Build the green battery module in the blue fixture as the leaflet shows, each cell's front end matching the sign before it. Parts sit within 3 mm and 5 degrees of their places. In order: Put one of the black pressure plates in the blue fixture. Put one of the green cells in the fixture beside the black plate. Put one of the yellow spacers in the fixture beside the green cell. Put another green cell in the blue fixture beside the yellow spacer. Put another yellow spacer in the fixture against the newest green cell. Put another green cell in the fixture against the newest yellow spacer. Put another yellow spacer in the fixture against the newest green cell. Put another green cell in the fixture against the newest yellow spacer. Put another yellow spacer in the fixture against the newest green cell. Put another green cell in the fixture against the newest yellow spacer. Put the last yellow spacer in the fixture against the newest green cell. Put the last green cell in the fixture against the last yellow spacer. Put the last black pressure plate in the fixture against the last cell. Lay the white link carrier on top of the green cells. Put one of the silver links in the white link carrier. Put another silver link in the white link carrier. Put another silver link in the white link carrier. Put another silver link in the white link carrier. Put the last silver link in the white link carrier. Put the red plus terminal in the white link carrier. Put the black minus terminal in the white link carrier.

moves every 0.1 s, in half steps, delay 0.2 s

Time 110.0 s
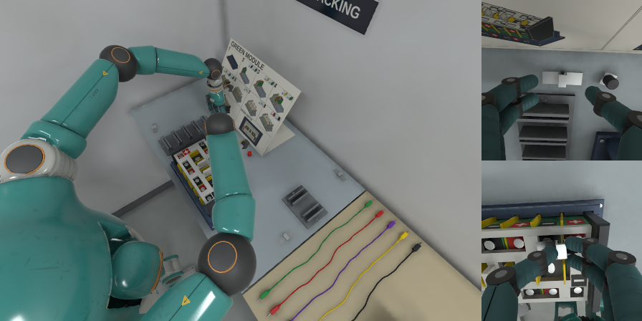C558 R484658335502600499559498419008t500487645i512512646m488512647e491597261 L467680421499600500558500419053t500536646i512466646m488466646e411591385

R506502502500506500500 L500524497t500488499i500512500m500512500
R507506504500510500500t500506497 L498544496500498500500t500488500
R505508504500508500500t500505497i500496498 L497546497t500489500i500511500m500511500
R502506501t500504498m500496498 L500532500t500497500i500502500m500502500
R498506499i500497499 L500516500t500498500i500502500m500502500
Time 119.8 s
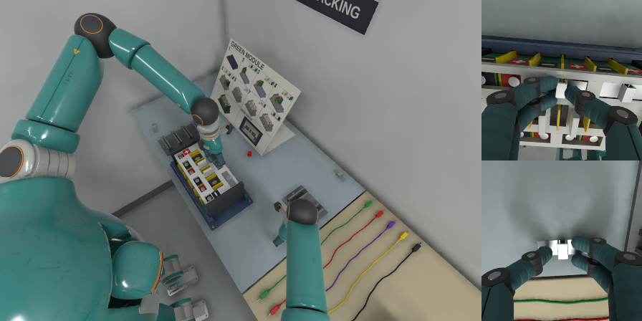C558 R533688293501600500582499558017t500483645i512517646m488517646e514613222 L471662351499600500561500421008t500513645i512487646m488487646e411569379

Ri500496500 L501496498t500503500
Ri500499500m500499500 L500480500500504500500t500504500
R500496497500502500500t500505498i500497499m500497499 L500464500500512500500
R500470494500510500500t500508496i500495497m500494497 L500458500498532499500t500503500m500499500
R501442487500524500500 L500460500498554499500i500499500
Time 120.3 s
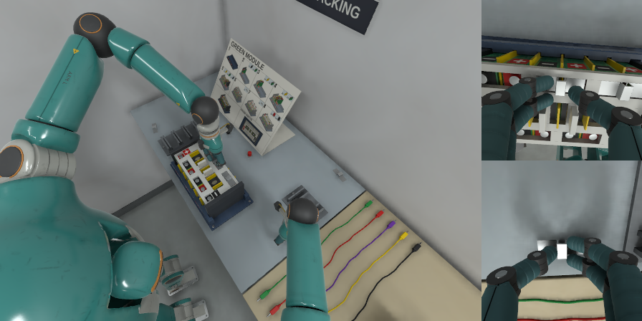C558 R533687293501600500582499557009t500487646i512514647m488513647e514613222 L471658351499600500558500419018t500518645i512482646m488483646e410568379

R502424480500544500500t500508497i500494498m500493498 L500464500500568500500e487490499
R502418470499560502500t500508497i500493499m500493498 L499468502500570500500e491492498
R502420467499568502500t500509497 L500474500500558500500e493494499
R502426467499570502500i500493498m500492497e506452466 L500484500500540500500
R501436466499572502500m500493497 L500494500500522500500
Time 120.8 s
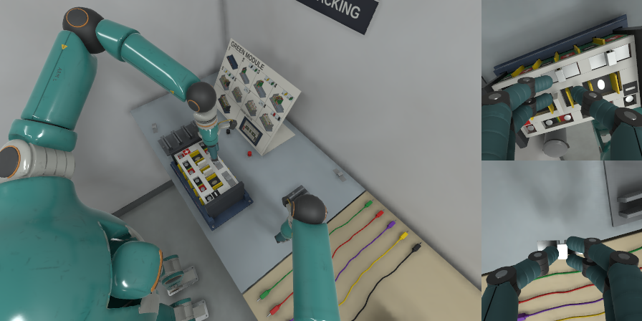C558 R534667287502600500598498517007t500488645i512513647m488512646e516602214 L471648351500600499506499400021t500519645i512482646m488482646e406566379

R503432466500570500500t500508497i500494498
R502440467499568502500t500507497i500495498m500494498
R502444470499564502500t500506497m500495498
R501454477500552500500i500496498
R502468483500536500500
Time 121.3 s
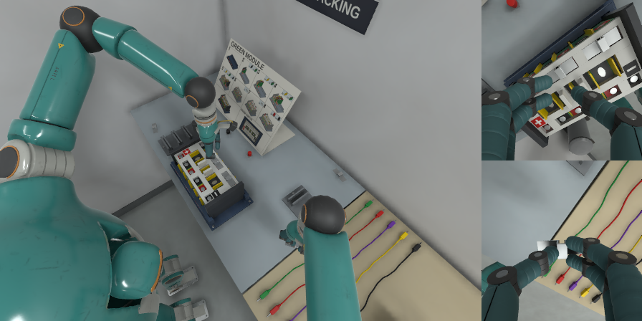C558 R534650278502600500589499455007t500488645i512513647m488512646e517591205 L471647351500600499496499400021t500519645i512482646m488482646e406566379

R499484492500518500500
Rt500507497i500495498m500494498
Rt500508497i500494498m500493498
Rt500509497
hold
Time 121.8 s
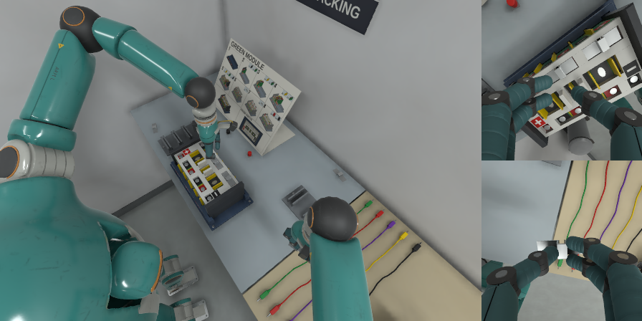C558 R534645276502600500580498440008t500488645i512513646m488512646e517589203 L471647351500600499496499400021t500519645i512482646m488482646e406566379

Rt500508497m500493497 B501500505
B501500513
Rt500507497m500494497 B502500523
Rt500506497i500495498 B503499533
Rm500495498 B505499542
